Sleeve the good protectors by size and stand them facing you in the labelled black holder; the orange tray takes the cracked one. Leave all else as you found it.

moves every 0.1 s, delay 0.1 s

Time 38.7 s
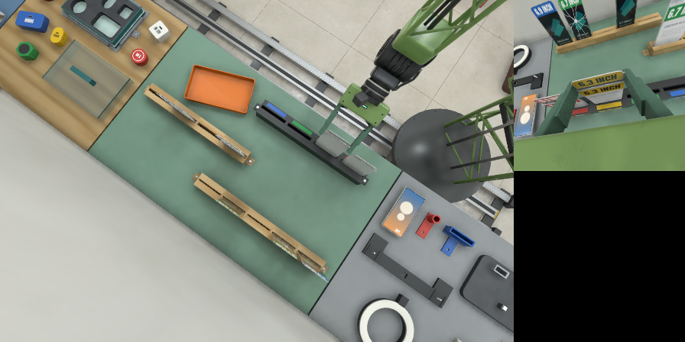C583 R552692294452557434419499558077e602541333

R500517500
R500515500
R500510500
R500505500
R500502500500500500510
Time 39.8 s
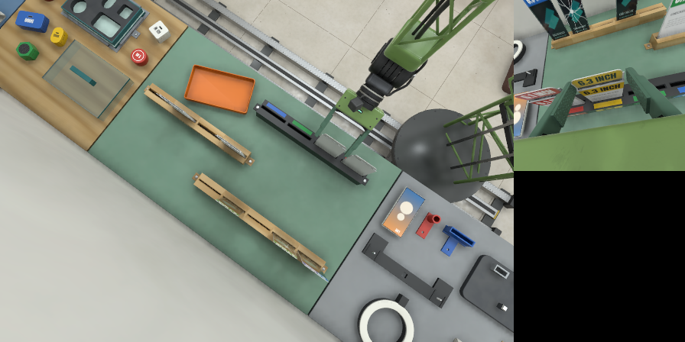C583 R552699294452557434419499558087e595548334

R500481500
R501468500
R498461499500500500496
R491463495
R480472489501500499500
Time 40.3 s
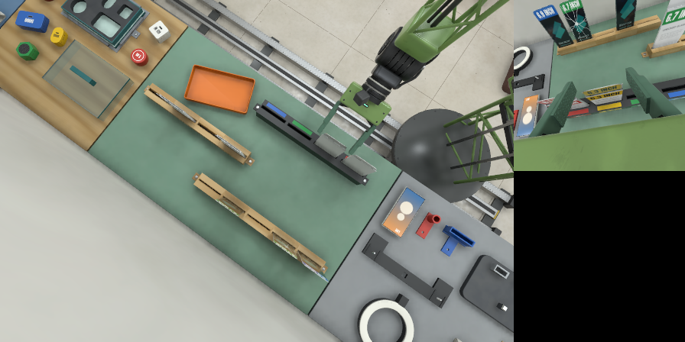C583 R552686293452557434419499558087e605537333

R465485479502500498500
R454494472502500498500
R448501469503500498500
R447502469503500498500
R447501469502500499500
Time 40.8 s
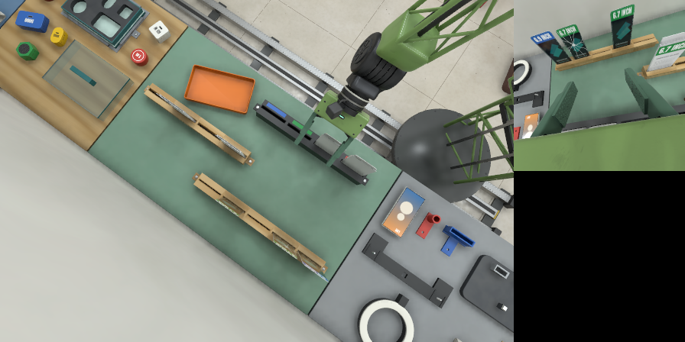C583 R532679282454561436419500558083e608534321

R447504469502500499500
R447505469502501499500
R448506469502501499500
R450507471
R455508474
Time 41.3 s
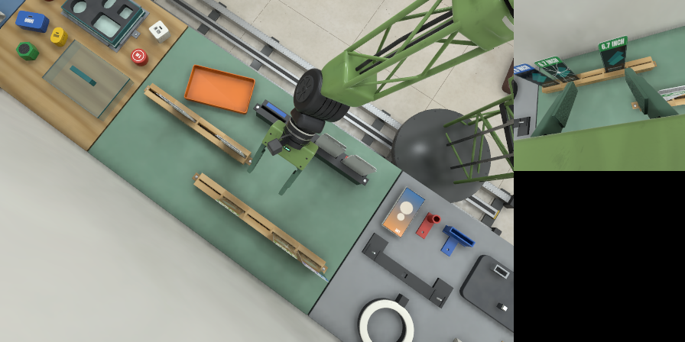C583 R503681265456565438418500558083e597545309

R463508478500500500500
R471507483
R481505489
R489503493
R494502497
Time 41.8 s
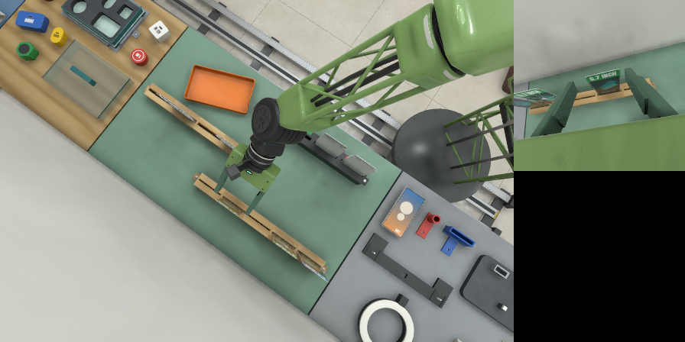C583 R485684254457566438418501558083e588556302

hold
hold
hold
R498503497
R496507494
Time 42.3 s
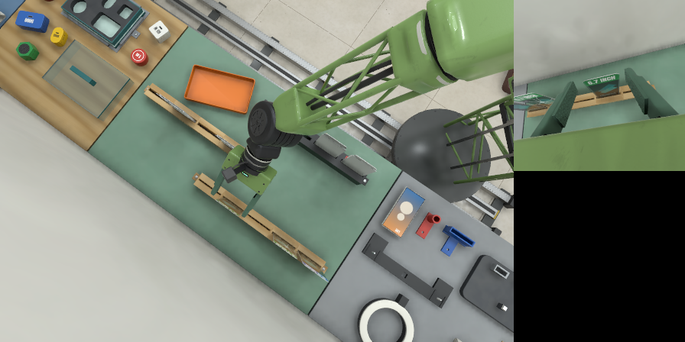C583 R483685253456566438418500558083e587557302

R494511492
R493512492
R495510493
R497507495
hold
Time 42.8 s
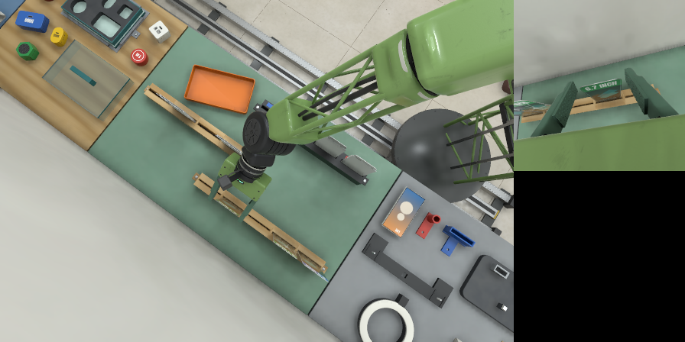C583 R480690249457566438418501558083e584562299

R499501499
R500500499500501500484
hold
R500500500
hold
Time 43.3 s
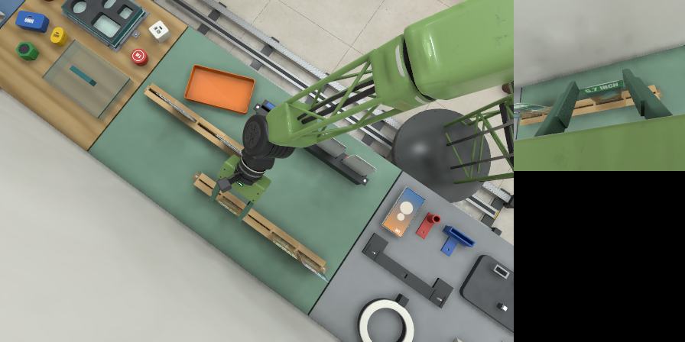C583 R480691249456566439419501559074e584563298

hold
hold
R500492500
R499482499
R499467497
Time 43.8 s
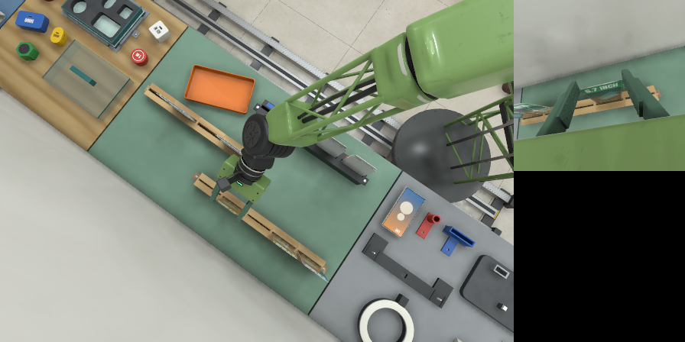C583 R480688249456566439419501559073e584562299

R498455496
R498446498
R497442502
R497442508
R498445516
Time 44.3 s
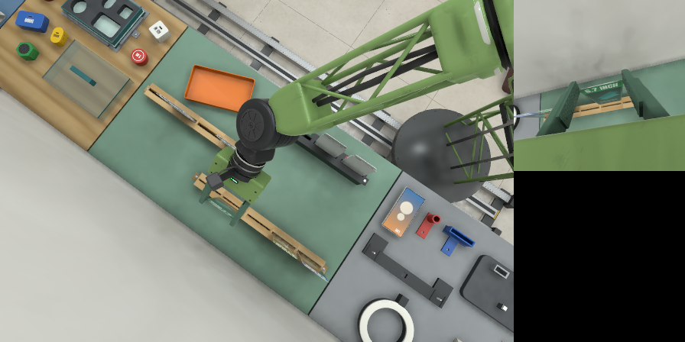C583 R479661248456566439419500559073e595549300

R499456529499500501500
R499469542
R500484552
R501495556499500501500
R501502554498500501500
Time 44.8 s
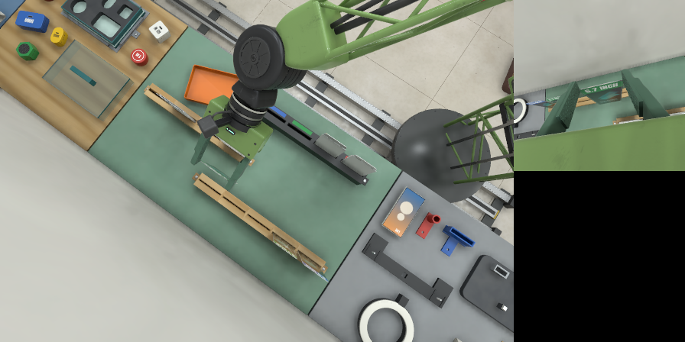C583 R479643269455565438419500559073e603539311

R501504548
R501508537
R501512526
R501513514500500500500
R501510506
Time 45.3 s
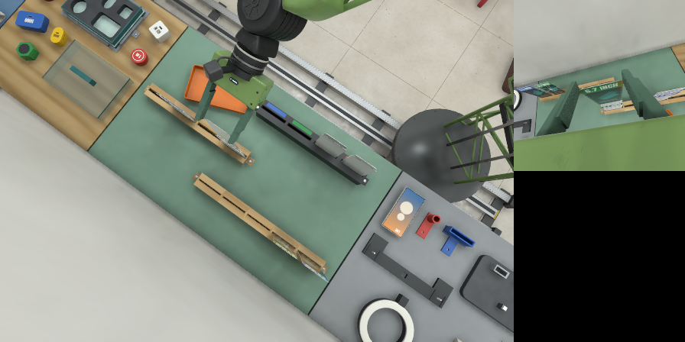C583 R479647290455563437419500559073e602540325

R500505501
R500502500
hold
hold
R500505500
R500510500
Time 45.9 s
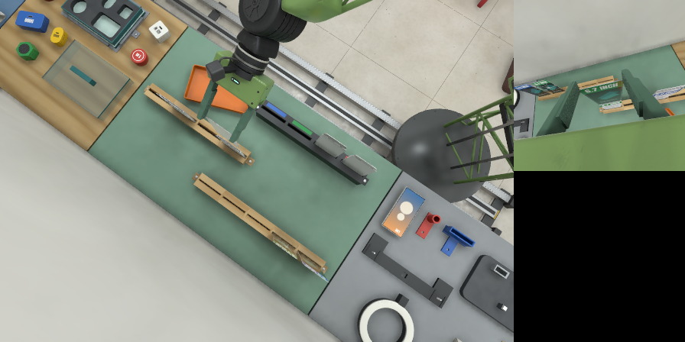C583 R479650291455563437419500559073e601541325

R498513498
R497513496
R498514497
R499514499
R500518501501500499500
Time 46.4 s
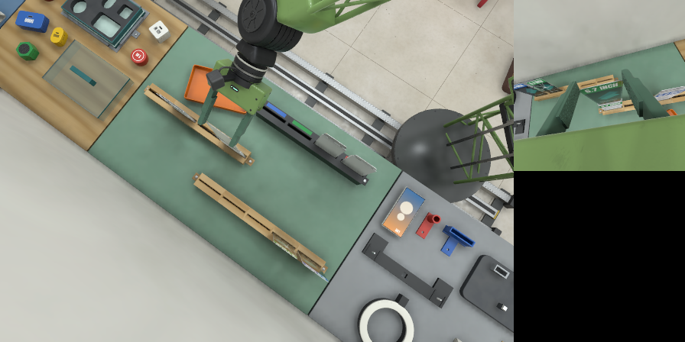C583 R479656290455563437419500559073e598544325

R500524500502500498500
R501531501502500499500
R502535502502500499500
R502537503
R502538503
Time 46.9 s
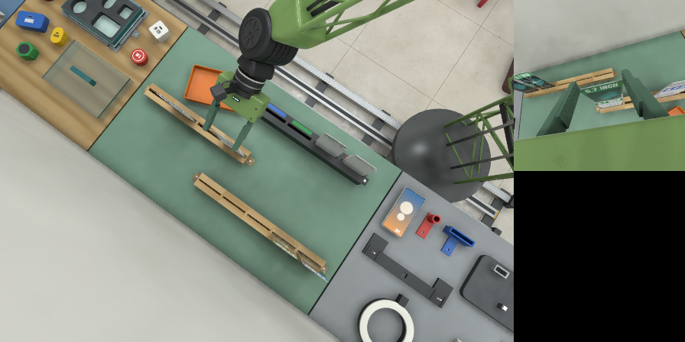C583 R479671290456566439419500559073e592551325

R501535503
R502528502
R502520502
R501512501
R500506501
